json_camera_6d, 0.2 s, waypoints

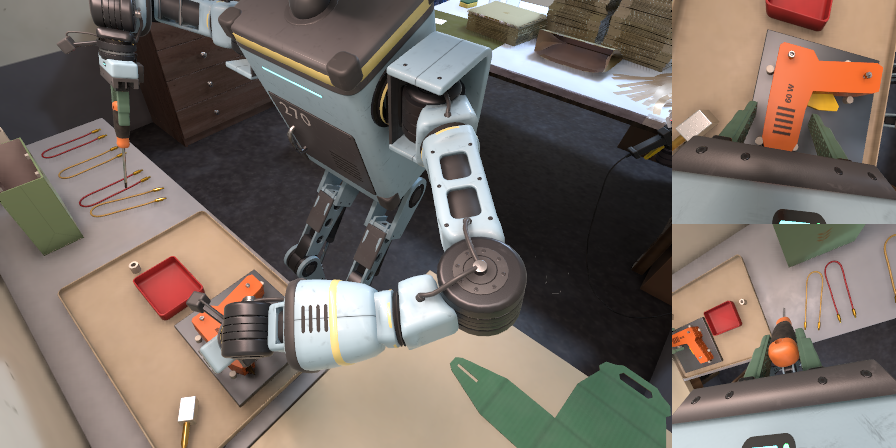R -467 -233 841, -19 86 47, -61 -48 63, 32. L -195 221 710, -36 36 86, 70 -51 50, 72. Base. Camera 712, 1 -70 -71
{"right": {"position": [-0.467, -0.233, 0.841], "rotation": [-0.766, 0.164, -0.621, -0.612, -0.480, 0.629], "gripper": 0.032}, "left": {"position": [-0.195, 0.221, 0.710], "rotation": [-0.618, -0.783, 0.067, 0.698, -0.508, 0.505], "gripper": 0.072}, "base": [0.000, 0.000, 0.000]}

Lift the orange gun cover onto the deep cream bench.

{"right": {"position": [-0.467, -0.234, 0.841], "rotation": [-0.766, 0.164, -0.621, -0.612, -0.480, 0.629], "gripper": 0.001}, "left": {"position": [-0.195, 0.221, 0.710], "rotation": [-0.618, -0.784, 0.066, 0.698, -0.508, 0.505], "gripper": 0.032}, "base": [0.000, 0.000, 0.000]}
